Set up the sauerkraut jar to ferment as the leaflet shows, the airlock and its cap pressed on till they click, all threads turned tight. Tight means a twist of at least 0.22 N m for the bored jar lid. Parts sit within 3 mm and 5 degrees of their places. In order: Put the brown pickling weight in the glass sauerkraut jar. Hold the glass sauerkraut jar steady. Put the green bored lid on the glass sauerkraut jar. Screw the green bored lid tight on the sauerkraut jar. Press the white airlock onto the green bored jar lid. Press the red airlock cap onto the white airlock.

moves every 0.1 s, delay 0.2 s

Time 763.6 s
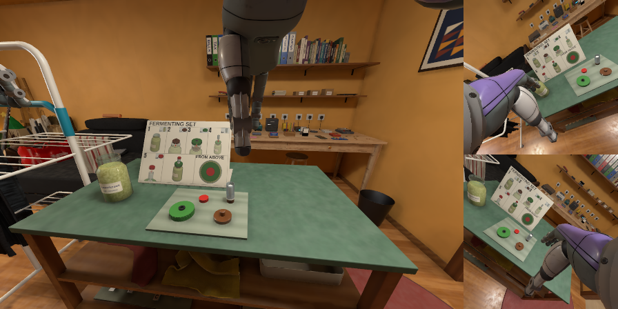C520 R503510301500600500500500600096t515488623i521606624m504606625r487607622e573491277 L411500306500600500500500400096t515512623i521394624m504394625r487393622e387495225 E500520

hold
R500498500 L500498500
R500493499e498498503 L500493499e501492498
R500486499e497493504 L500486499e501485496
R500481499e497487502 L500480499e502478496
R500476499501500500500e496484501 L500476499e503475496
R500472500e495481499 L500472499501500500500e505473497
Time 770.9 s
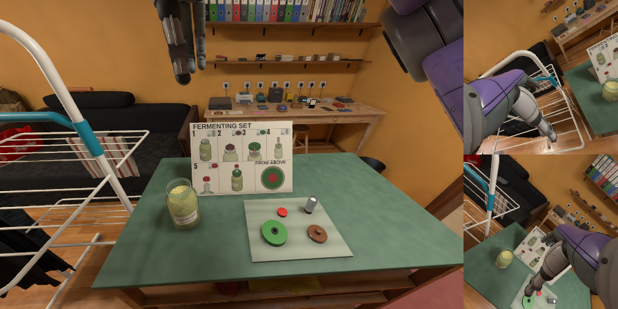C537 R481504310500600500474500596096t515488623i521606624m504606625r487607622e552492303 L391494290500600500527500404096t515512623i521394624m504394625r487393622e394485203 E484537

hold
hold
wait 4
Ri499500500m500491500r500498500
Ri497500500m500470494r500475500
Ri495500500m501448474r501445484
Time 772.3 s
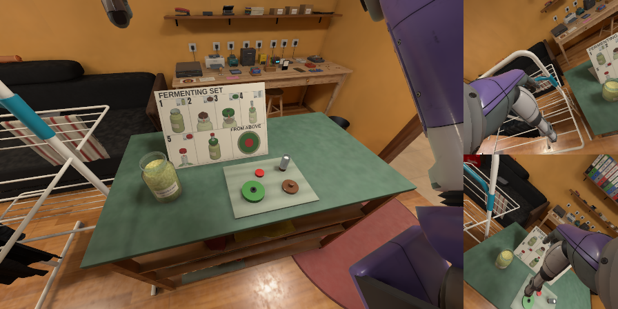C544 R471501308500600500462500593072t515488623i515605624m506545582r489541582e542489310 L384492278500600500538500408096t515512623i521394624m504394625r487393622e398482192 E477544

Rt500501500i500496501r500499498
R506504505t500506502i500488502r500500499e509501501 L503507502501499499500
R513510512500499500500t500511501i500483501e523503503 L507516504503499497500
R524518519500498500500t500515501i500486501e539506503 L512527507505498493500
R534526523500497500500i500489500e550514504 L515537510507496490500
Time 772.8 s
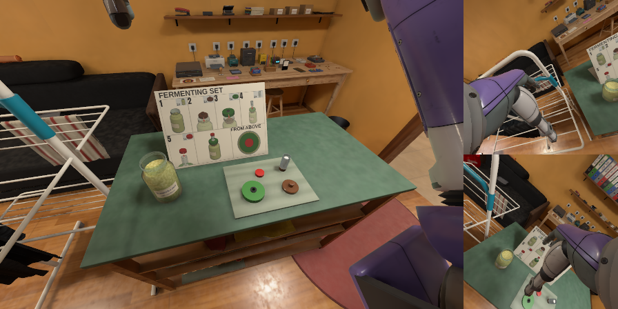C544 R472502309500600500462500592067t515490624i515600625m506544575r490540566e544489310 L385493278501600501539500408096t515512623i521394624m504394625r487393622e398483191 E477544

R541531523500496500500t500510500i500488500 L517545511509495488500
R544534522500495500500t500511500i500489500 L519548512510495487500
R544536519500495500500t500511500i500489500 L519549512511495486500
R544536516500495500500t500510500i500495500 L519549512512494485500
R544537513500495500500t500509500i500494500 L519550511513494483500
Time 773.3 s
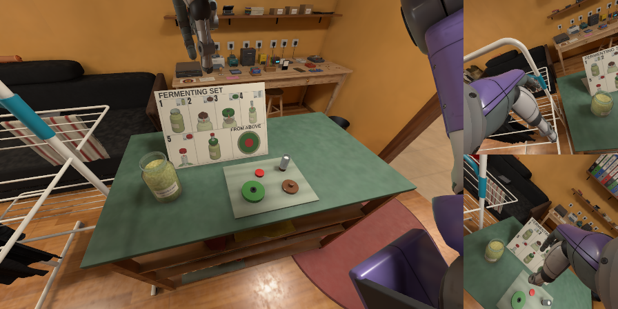C544 R493518321500600500455500589034t515511625i515576626m506544574r490540566e574504312 L395516284520596517546506412096t515512623i521394624m504394625r487393622e388503185 E477544

R544538510499494500500t500509500i500495500 L520549511513494483500
R544540509499494499500t501506499i501490498m500500499 L520551512513494483500
R543540508500495499500t500500499i500498500m500501500 L520551513513494483500e504586503
R543542507500495500500t500501500i500499500m500500501 L519552513513493482500e515583500
R541543506500494500500t501517496i502485496m500500499r500500498 L519551511513493482500e526576495
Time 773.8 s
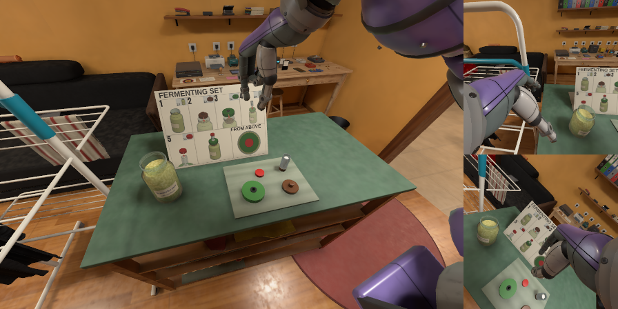C544 R517539327500600500446500584016t516524624i516565625m506543574r490540566e602522299 L406542292545579542558510419096t515512623i521394624m504394625r487393622e384544185 E477544

R540544504500494500500t499502500i499501500m500499500r500500501 L519551511513493483500
R539545503500495500500t499498501r500500501 L519552512513493483500
R536546503500495500500m500500501r500500501 L519551513512494484500
R533548502500495500500 L520551513512494485500
R531551502500495500500 L520553514511494486500
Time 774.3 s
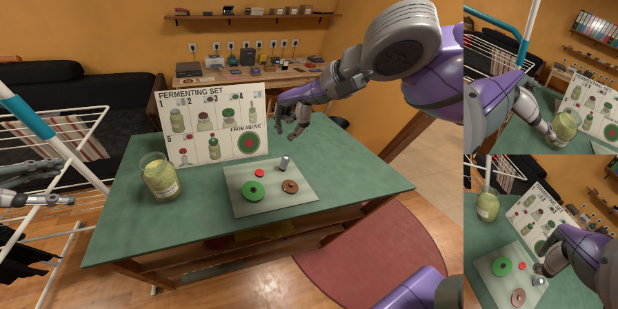C544 R538563330500600500438500578013t515527624i515566625m506543574r490540566e619529273 L418568299559548565571507430096t515512623i521394624m504394625r487393622e403581182 E477544

R528554501500495500500i500501500e508501476 L520553514510494487500
R521551501500496500500e505503486 L517546512509495489500
R515550500500497500500 L514541511507496490500
R508539500500498500500 L509528508504498494500
R503527500 L505517506502499497500
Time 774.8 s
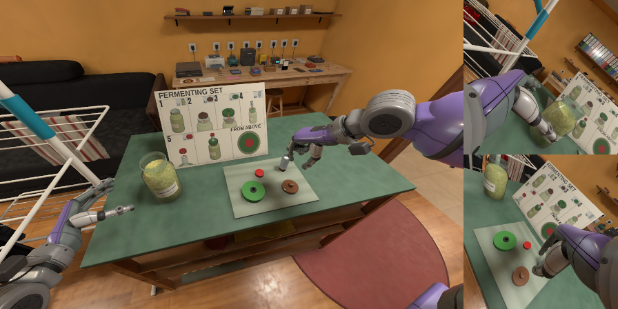C544 R552590330500600500431500573016t515525625i515568625m506543575r490540566e623529263 L428593307561520577578502438096t515512623i521394624m504394625r487393622e427598181 E477544

R500516500 L503508504501499498500
R500508500 L502503503
R500504500 L502500503500500500500
R500502500
L500500501
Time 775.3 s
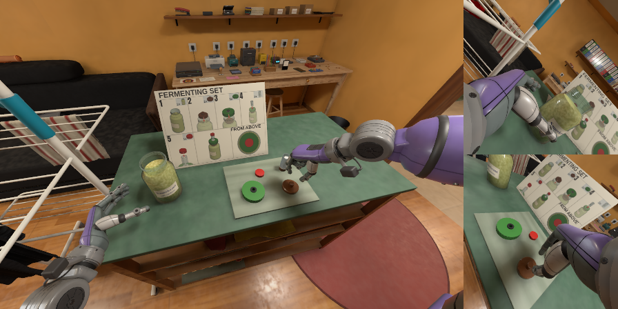C544 R554601330500600500430500572016t515525625i515568625m506543575r490540566e622529265 L430600310560514579579500439096t515512623i521394624m504394625r487393622e430600183 E477544

hold
hold
R500511500
R499521500
R500524500
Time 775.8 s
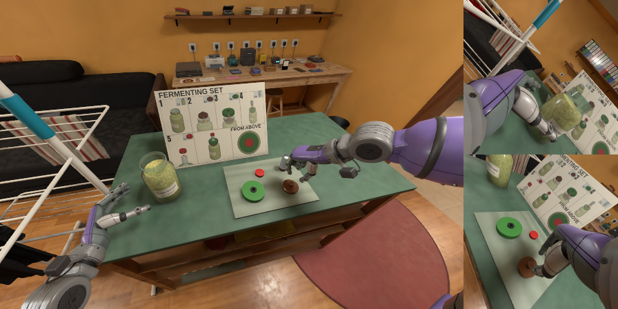C544 R554602330500600500430500572016t515525625i515568625m506543575r490540566e622529265 L431600310560514579579500439096t515512623i521394624m504394625r487393622e430600184 E477544

R500522500501500499500t500504500i500497500
R500515500t500506500i500495500
R500506500t500506500i500495500
Rt500505500i500495500
Rt500505500i500495500
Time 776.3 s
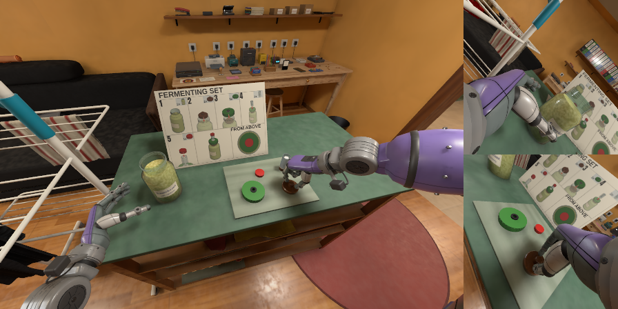C544 R554613330501600501430500572009t515530625i515564625m506543575r490540566e621531269 L431600310560514579579500439096t515512623i521394624m504394625r487393622e430600184 E477544

Rt500505500i500499500
Rt501505498i501495498m500500499r500500499
Rt501510496i502489496m500500497r500500497
Rt502514495i503485495
R499498500m500500497r500500497
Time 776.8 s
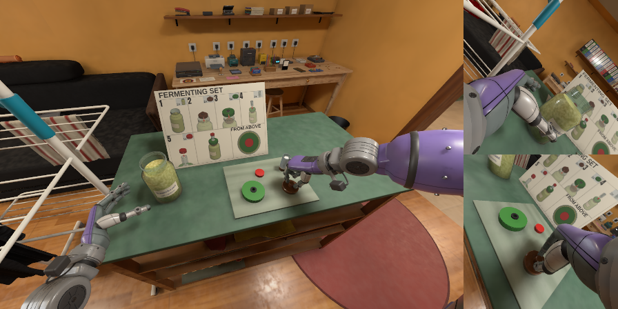C544 R554613330501600501430500572005t515533625i515562625m506544574r490540566e621531269 L431600310560514579579500439096t515512623i521394624m504394625r487393622e430600184 E477544

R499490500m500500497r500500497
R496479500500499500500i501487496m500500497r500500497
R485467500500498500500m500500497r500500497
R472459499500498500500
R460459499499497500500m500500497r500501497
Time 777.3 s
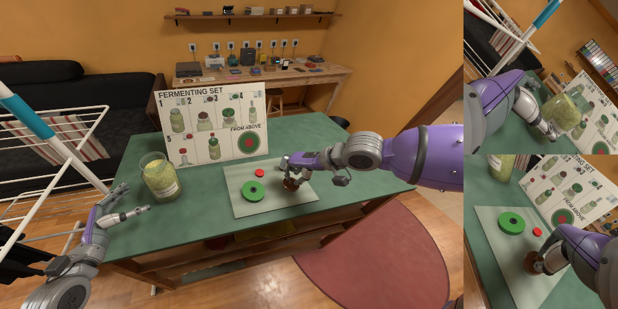C544 R552606330501600501430500571004t515533624i516561625m506544569r490540561e621530268 L431600310560514579579500439096t515512623i521394624m504394625r487393622e430600184 E477544

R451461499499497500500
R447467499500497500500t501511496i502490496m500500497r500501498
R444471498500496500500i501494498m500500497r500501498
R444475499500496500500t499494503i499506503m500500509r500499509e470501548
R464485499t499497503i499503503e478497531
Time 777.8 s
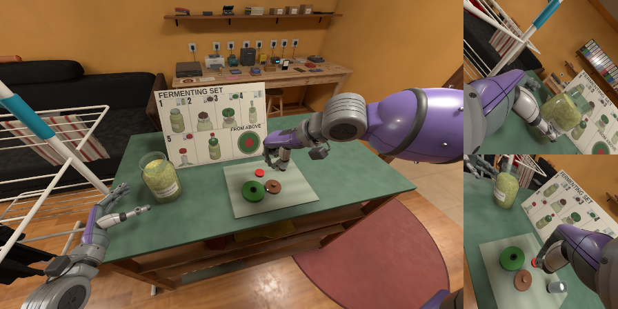C544 R529586330501600500426500567000t516542622i517552623m506544565r490542557e616532280 L431600310560514579579500439096t515512623i521394624m504394625r487393622e430600184 E477544

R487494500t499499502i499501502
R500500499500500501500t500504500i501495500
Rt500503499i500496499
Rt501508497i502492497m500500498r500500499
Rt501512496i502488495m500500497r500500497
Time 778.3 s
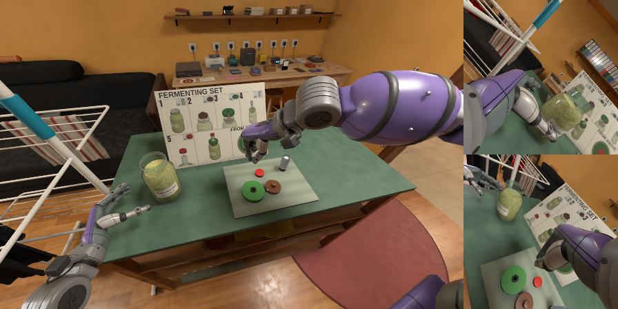C544 R516581329500600500424500565000t515540624i516554626m506544574r490540566e607532294 L431600310560514579579500439096t515512623i521394624m504394625r487393622e430600184 E477544

R508503500t501508497i501493497
R519507501500501500500t500496500i499504500m500499500r500499500
R531515501500503500500t500485501i499514501m500500502r500500502
R541522501500504500500t500483501i499516501
R541529501500504500500t500488500i499512500
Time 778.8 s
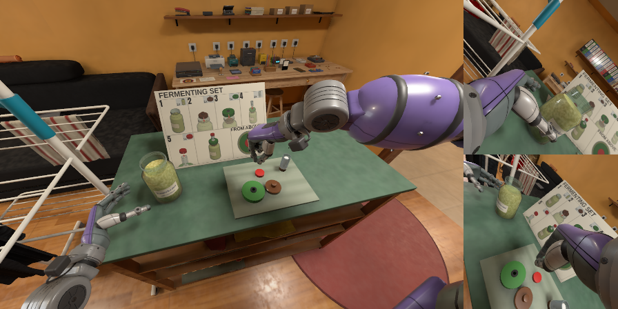C544 R522583330500600500425500566000t515540624i516554625m507543572r490540564e610532290 L431600310560514578579500439096t515512623i521394624m504394625r487393622e430600184 E477544

R534534501500503500500t500495500m500500501r500500501
R520530502500502500500
R508523501
R502515500500501500500
R500508500
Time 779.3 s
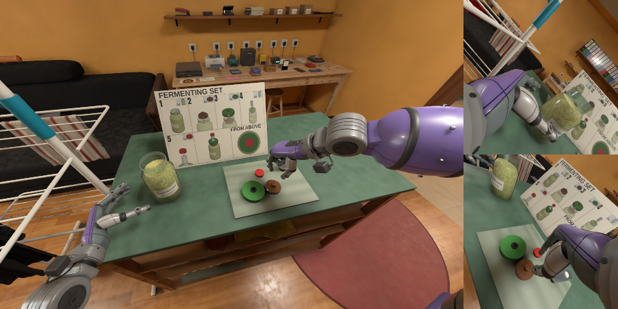C544 R538599330500600500429500570016t515525624i515568625m507544574r490540566e618532276 L431600310560514578579500439096t515512623i521394624m504394625r487393622e430600184 E477544

R500504500
R500502500
hold
hold
R499511500
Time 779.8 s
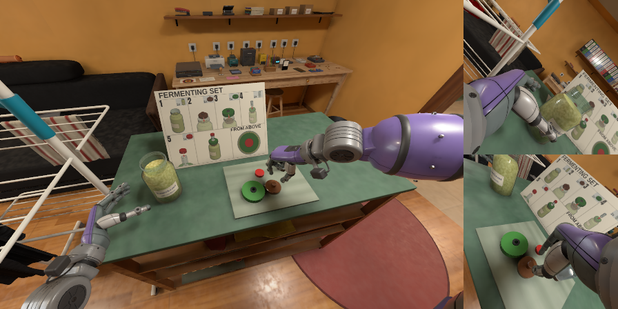C544 R538602330500600500429500570016t515525624i515569625m507544574r490540566e618533277 L431600310560514579579500439096t515512623i521394624m504394625r487393622e430600184 E477544

R499521500
R500524500
R500522500t500504500i500499500
R500514500t500506500i500497500
R500506500
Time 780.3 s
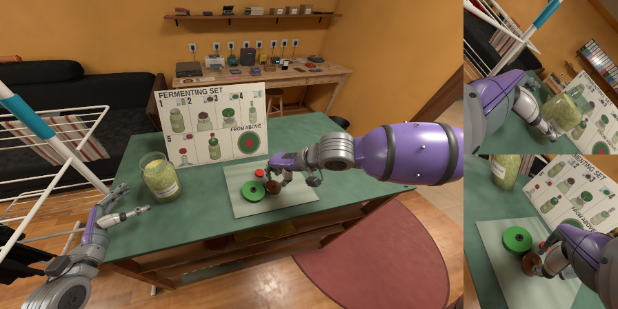C544 R538611330500600500429500570015t515526624i515568625m507544574r490540566e616535279 L431600310560514579579500439096t515512623i521394624m504394625r487393622e430600184 E477544

Rt500505500i500497500
Rt500504500i500497500
Rt500504500i500497500
Rt500499500i500497501
Rt500501500i499500500
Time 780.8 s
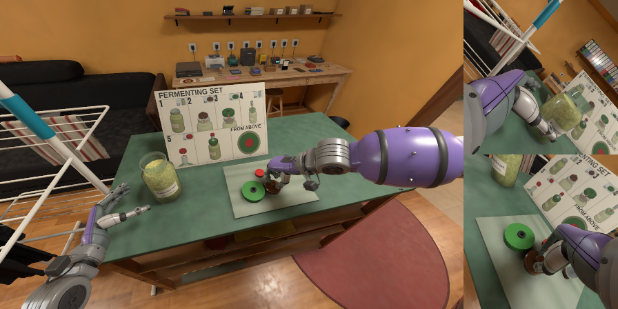C544 R538613330500600500429500570006t515533625i515564625m507544574r490540566e616535280 L431600310560514579579500439096t515512623i521394624m504394625r487393622e430600184 E477544

Rt500506498i500495498m500500499r500500499
Rt501512496i502490496m500500497r500500497
Rt501515495i502487496
Rt501513496m500500497r500500497
Rm500500497r500500497
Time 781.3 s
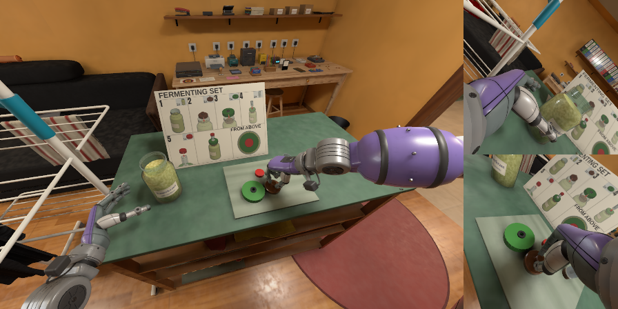C544 R538613330500600500429500570003t515535624i516563625m507544572r490540564e616535280 L431600310560514579579500439096t515512623i521394624m504394625r487393622e430600184 E477544

Rm500500497r500500497
Rm500500497r500500497
hold
R500498500m500500497r500501497
R500489500
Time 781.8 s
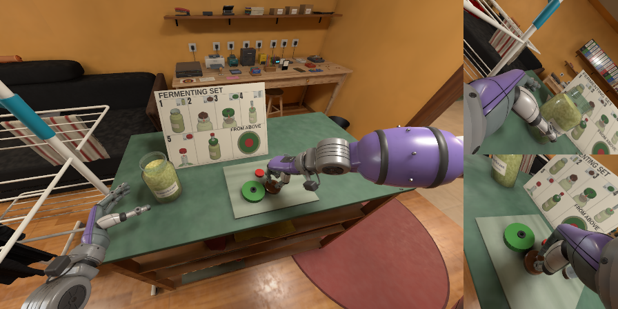C544 R538613330500600500429500570004t515535624i515562625m507544568r490540559e616535280 L431600310560514579579500439096t515512623i521394624m504394625r487393622e430600184 E477544

R498477500499499500500m500500497r500501498
R492461500
R485448500500498500500m500501498r500501499
R475444499500497500500
R464447498500497500500
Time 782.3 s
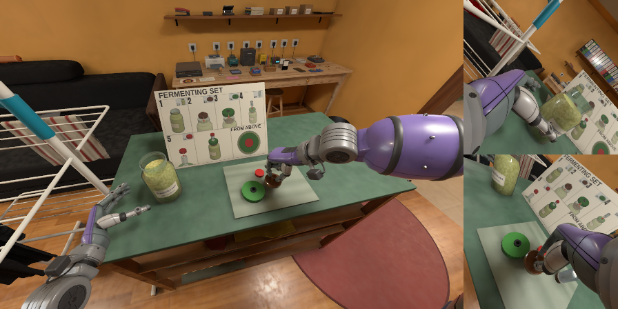C544 R535597330500600500428500569004t515535624i515562625m507544564r490542557e617533278 L431600310560514579579500439096t515512623i521394624m504394625r487393622e430600184 E477544

R454453499500497500500e476497539
R450460499500497500500e468493544
R445466499500496500500
R441472498500496500500
R439478498500496500500
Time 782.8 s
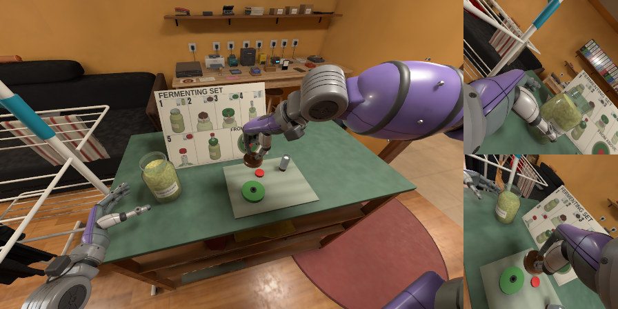C544 R511573329500600500424500565004t515535624i515562625m507545563r490542556e603530298 L431600310560514579579500439096t515512623i521394624m504394625r487393622e430600184 E477544

R436480498500497500500e441488539
R437485498500497500500e441487531
R436488498501496501500
R435493498501497501500
R435497498500497501500
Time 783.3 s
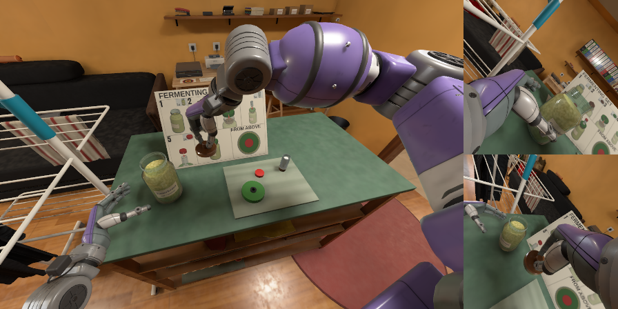C544 R477564329501600500420501559004t515535624i515562625m507545563r490542556e572525318 L430600310560514579579500439096t515512623i521394624m504394625r487393622e430600184 E477544

R437501498500497501500
R443505498
R461510498501498500500
R478513499
R491512501
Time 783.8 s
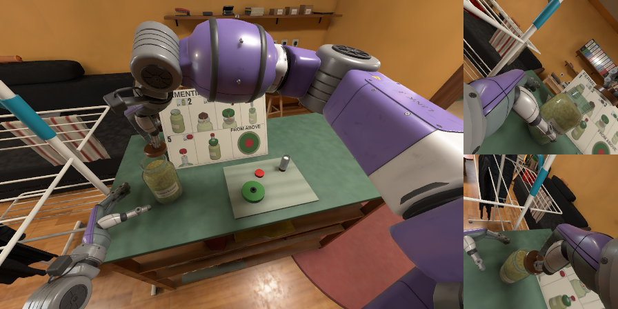C544 R448565328501600499417501556004t515535624i515562625m507545563r490542556e545525322 L431600310560514579579500439096t515512623i521394624m504394625r487393622e430600184 E477544

R498509501500500501500
R500505500
R501503500
hold
hold
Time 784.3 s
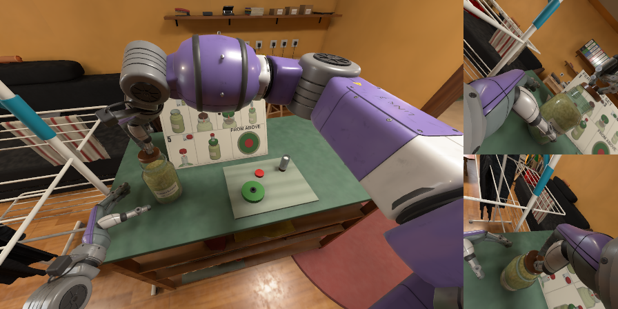C544 R444570328500600500417500555004t515535624i515562625m507545563r490542556e540528322 L430600310560514579579500439096t515512623i521394624m504394625r487393622e430600184 E477544

hold
R501505500501500501500
R501511499501500502500
R501515500
R500515500
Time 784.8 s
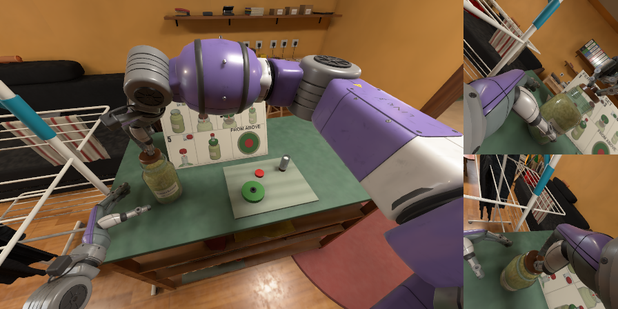C544 R444571328499600501417499555004t515535624i515562625m507545563r490542556e540528322 L430600310560514579579500439096t515512623i521394624m504394625r487393622e430600184 E477544

R500514500
R500515499e501504501
R500514499
R500511500
R500506500
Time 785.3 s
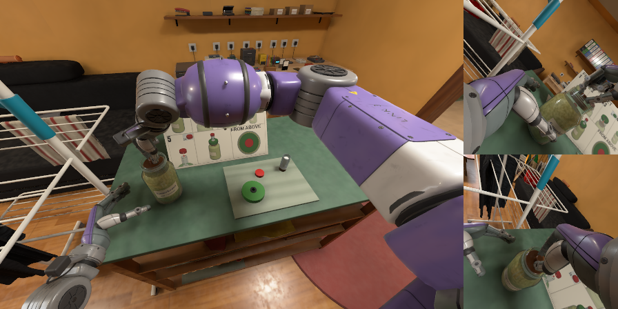C544 R445579328499600501417498555004t515535624i515562625m507545563r490542556e541531322 L431600310560514578579500439096t515512623i521394624m504394625r487393622e430600183 E477544

hold
R500500500
hold
Rt502518494i503483494 L501500501
R500501500t504533484i506468484m500499501r500500501 L505500506
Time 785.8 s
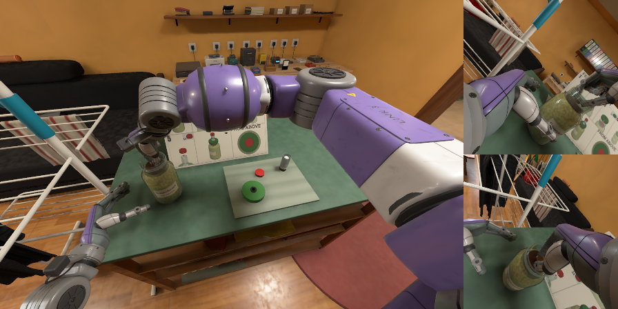C544 R445581327498600501417498555004t515535624i515562625m507545563r490542556e541533322 L431599310560514579579500439096t515512623i521394624m504394625r487393622e430600184 E477544

R500502500i506469485m500500501 L509501512
Rt501511496i501489496m500501500 L511501515
R500500500t500498500i499501500m500501499r500500499 L513501517
Rt500497500i500502500r500500499 L514501518
R500498501t500497500i500502500 L513500518
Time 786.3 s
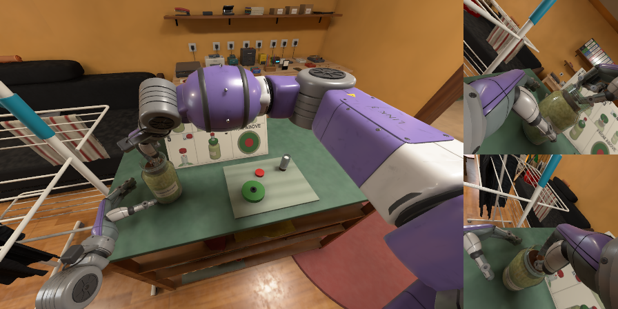C544 R445581327498600501417498555005t515535624i515563625m507546564r490542557e541533322 L435600316560514579579500439096t515512623i521394624m504394625r487393622e436604190 E477544

R500490500 L513500517
R501480500t500497500i500503500 L513500517
R507474500t500490500i500508500m500499504r500499504 L512500515
R516473500t500485500i500514500m500498507r500498506 L509500512
R534481499t500481500i500517500m499498508r500498506 L505499507
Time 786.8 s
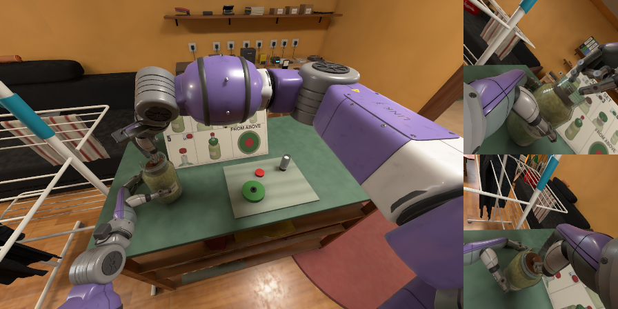C544 R446574328498600501417498555013t515529624i515568625m507545564r490542557e542529322 L442600325560514578579500439096t515512623i521394624m504394625r487393622e444608200 E477544

R551490499t500481500i500518500m499500506r500499505 L502500502t500498501m500503500r500503500
R561499499t500481500i500517500r500500504 Lt500496501m500505500r500505500
R564506499t500482500i500517499m500500502 Lm500505500r500505500
R563513498499500499500i500510500 Lt500494501m500505500r500505500
R563517498i500504500m500500501e563506475 Lt500496500m500501500
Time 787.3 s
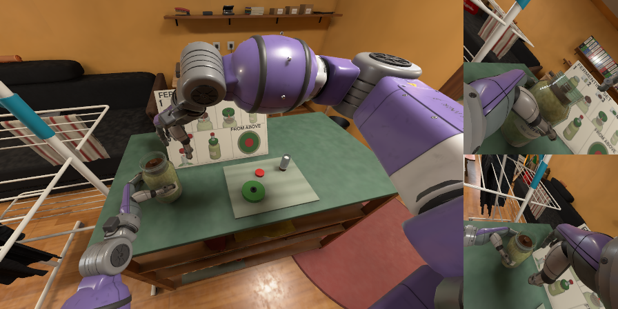C544 R472570327498600501417498556056t515499624i515596625m506544573r490540565e568528319 L443600327560514579579500439096t515509624i521393624m504398625r488398622e445608201 E477544

R562521499499501499500 Lt500477503i500513504m500507501
R559524499 Lt501454500i499527505m500514501r500507501
R557530499 Lt503437492i499536504m500520500r500510501
R552534499500500499500
R544540499 Lt504437489m500521499r501510501
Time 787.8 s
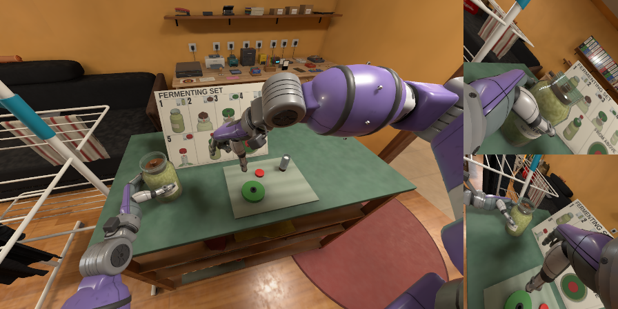C544 R501580326499600501417498556064t515493624i515600625m506544574r490540566e594532306 L443600327560514578579500439091t515505625i521398625m504399626r487400622e445608201 E477544

R535544500
R520537500499500499500
R509529500
R501517501
R500510501
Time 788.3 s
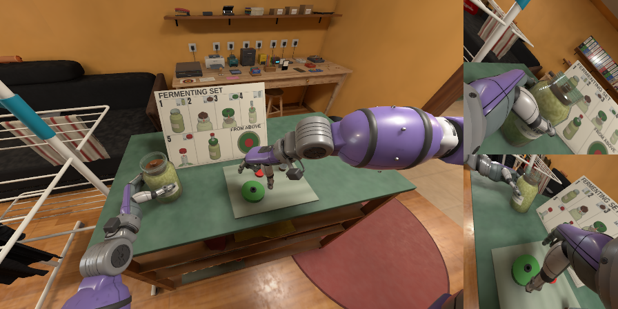C544 R519600325500600500417500556064t515493624i515600625m506544574r490540566e610536290 L444600327560514578579500439090t516505625i521400626m504400626r488401622e445608201 E477544

R499504501
R500503500
hold
hold
hold
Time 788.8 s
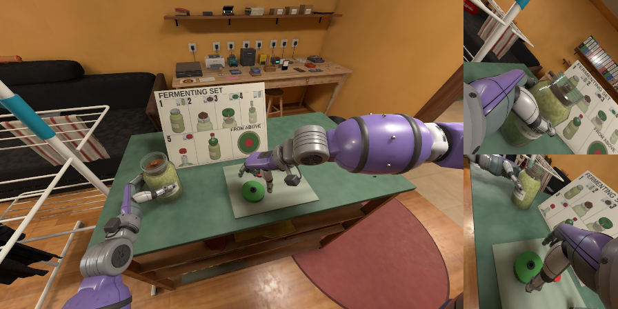C544 R520605326500600500417500556064t515493624i515600625m506544574r490540566e609538291 L444600327560514578579500439090t516505624i521400626m504400626r488401622e445608201 E477544

Rm500500501
Rt500499500i502502500m500501512
Rt500497499i505504499m499510532
Rt500495499i507504499m499539546 Lt502436489i499530503r500510501
Ri506503499m501559536
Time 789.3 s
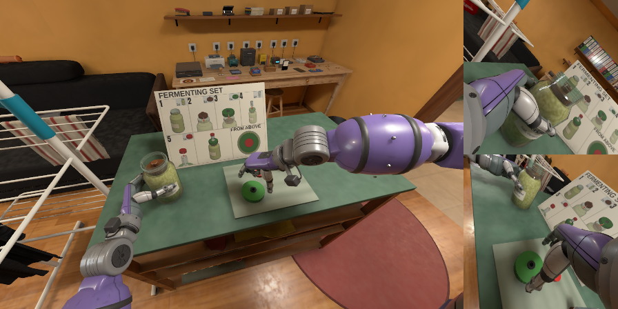C544 R520605326500600500417500556067t515492624i517603625m506545590r490540566e609538291 L444600327560514578579500439090t516505624i521400626m504401626r488402622e445608201 E477544

Rm501546518
Rm501527502
hold
hold
R499507501t500504501i501499499m500496499
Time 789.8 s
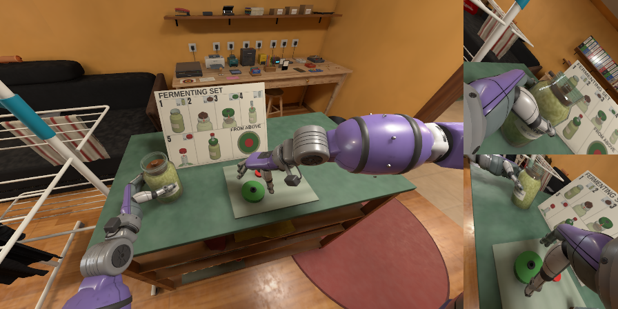C544 R520605326500600500417500556096t515488623i523601626m506605626r490540566e609538291 L444600327560514578579500439090t515505624i521399626m504401626r487402622e445608201 E477544

R499515501
R499521500t500504501m500496500
R500521500t500507501i500503499
R500519501t500501500i500505498
R500515501t500503500i500506498m500498500e496502504
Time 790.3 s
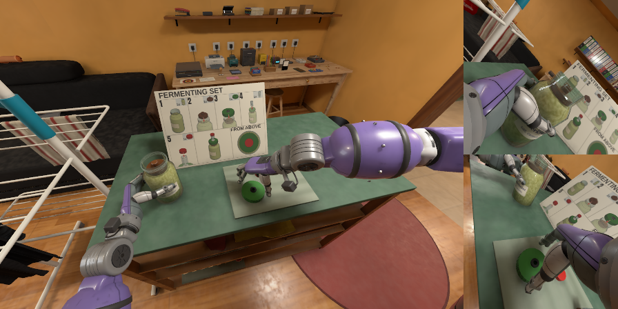C544 R519612326500600500417500556090t515494624i523597627m506601625r490540566e608540292 L444600327560514578579500439090t515505624i521399626m504401626r487402622e445608201 E477544

R499510500t500508501i500502499m500494500r500500499
Rt500505500i501502499m500495500r500500501
R500502500t500503500i501502499m500495500r500500501 Lt502436489i500529503m501520499
Rt500502499i501504498m500495500
Rt500503500i500505498m500495500
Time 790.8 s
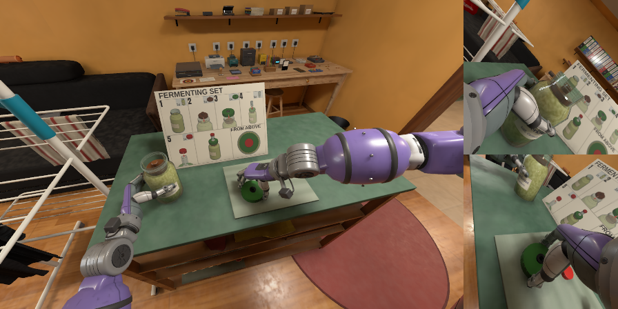C544 R519617326500600500417500556080t515500625i524595627m506595625r490540566e607541293 L444600327560514578579500439090t515505624i521399626m504401626r487402622e445608201 E477544

Rt500499500i500509498m500495500
Rt500504500i500506498m500498500
Rt500513501i500501500m500496500r500500497
Rt501521500i500495501m500493499
Rt500519500i500495501m500490499r500500497
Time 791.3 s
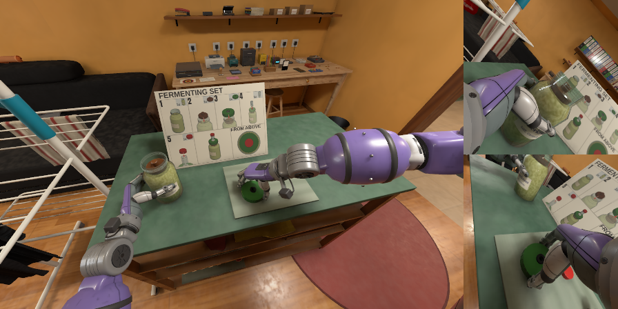C544 R519617326500600500417500556078t515502625i523598627m506592625r490540566e607541293 L444600327560514578579500439090t515505624i521400626m504400626r487402622e445608201 E477544

R500498501m500487499r500500497
R499490501i500496501m500485499r500500497
R498478500500499500500r500500497
R491463500500497500500r500500497
R482452501500496500500
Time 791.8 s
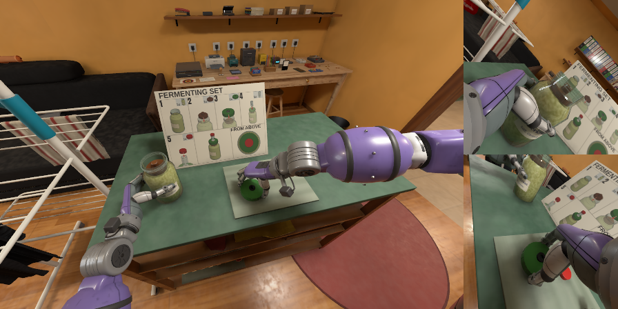C544 R519614326500600500417500556075t516505625i524596627m506594625r490540561e607541293 L444600327560514578579500439090t515505624i521400626m504400626r487402622e445608201 E477544

R471449501500495500500t499517499r500501497
R462450501500494500500
R455454501500493500500e468488532 Li499528503
R451460502500493500500r500501499e461486534
R448465502500493500500e454487533
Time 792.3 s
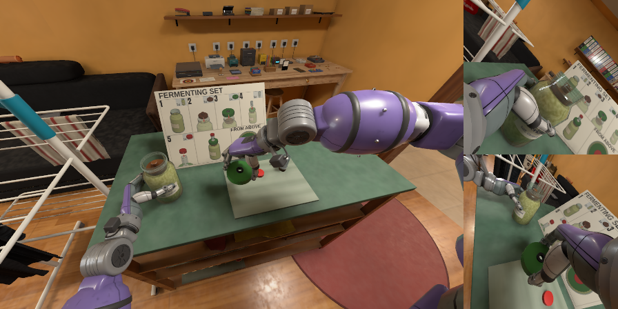C544 R503587326500600500412500547075t515505625i524596627m506593625r490541557e598534303 L444600327560514578579500439090t515505624i521399626m504400626r487401622e445608201 E477544

R445468502500493500500e451486530
R443473502500493500500
R442476502500493500500
R439480502500493501500
R438486502501494501500
